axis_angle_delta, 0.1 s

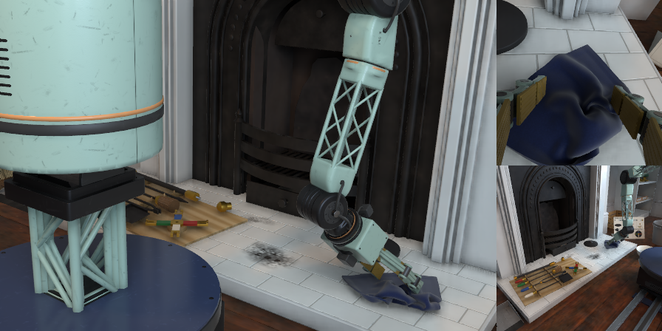R 713 -316 91, 66 -32 -68, -32 -94 13, 110. Base. Camera -618 -772 794, 79 54 -30, 57 -82 3

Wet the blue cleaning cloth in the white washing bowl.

position: -0.1 0.0 -0.6; rotation: 1.00 -0.08 -0.01 0.1
